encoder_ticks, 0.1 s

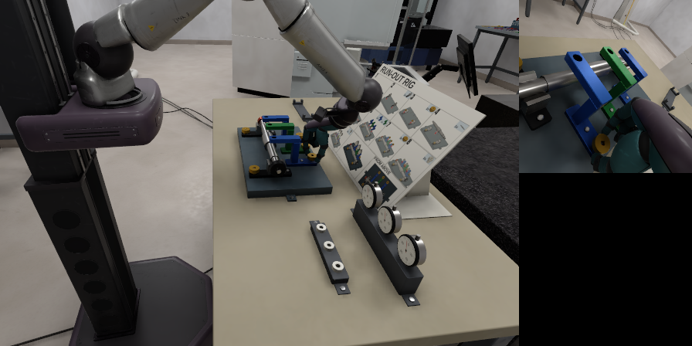R joints 23 63 15 69 17 72 -133, 566 -52 914, -1 0 -100, -34 94 0, 16, tips 15 25 124, 15 68 125, 7 44 76, -9 40 68, -21 39 61. Torso joints 775. Base. Camera 241 -740 1331, 20 81 -55, 98 -22 4
2314,2765,2217,2832,2243,2863,540,16,15,25,124,15,68,125,7,44,76,-9,40,68,-21,39,61,775,0,0,2048

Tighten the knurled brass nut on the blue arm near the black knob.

2313,2765,2217,2832,2244,2862,541,16,5,26,124,25,67,125,7,44,75,-9,40,68,-21,39,61,775,0,0,2048
